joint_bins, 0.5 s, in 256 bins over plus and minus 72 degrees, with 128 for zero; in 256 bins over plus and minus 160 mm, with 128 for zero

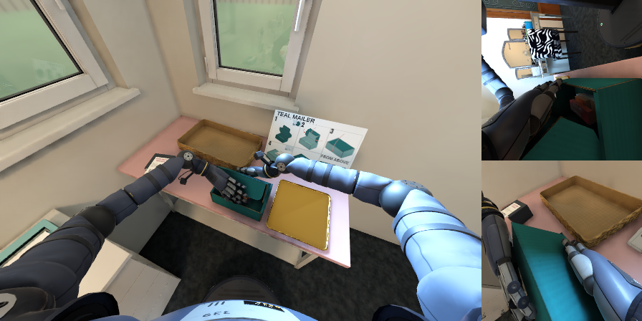R joints 62 32 -88 85 87 -39 46, 510 7 865, -46 54 -70, 89 32 -34, 30, tips 55 104 74, 27 146 94, 5 153 103, -17 144 99, -40 122 86. L joints 41 32 -54 80 107 -66 -145, 527 49 874, 46 -63 -62, 84 55 6, 30, tips 56 -104 75, 26 -144 97, 4 -153 102, -17 -146 96, -39 -122 85. Torso joints 751. Base. Head 2 48. Camera 129 2 1460, 67 2 -74, 3 -100 0

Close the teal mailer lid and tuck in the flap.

126 130 123 139 88 136 153 72 128 128 128 128 126 129 128 128 128 127 128 127 128 129 127 119 127 133 123 138 130 134 79 128 128 128 128 128 128 128 128 128 128 128 128 128 127 127 128 128 128 128 128 128
